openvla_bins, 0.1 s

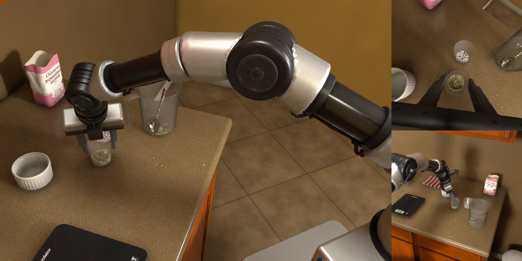R -250 38 956, -14 45 88, 97 -13 22, 60. Camera 728, 5 -75 -66

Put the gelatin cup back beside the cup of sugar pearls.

127 128 128 128 128 128 115
